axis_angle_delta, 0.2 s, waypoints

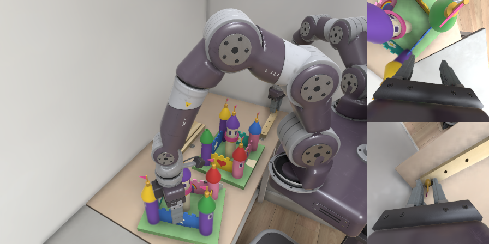R 424 -412 39, 0 0 -100, 9 100 0, 26. L 271 419 171, -1 0 -100, -92 40 1, 64. Base. Camera -78 678 784, 60 -54 -59, -68 -73 -3

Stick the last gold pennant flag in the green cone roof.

right position: 0.1 0.1 -0.2; rotation: -0.50 -0.87 0.06 0.1
left position: 0.0 0.0 0.0
base: 0.0 0.0 0.0
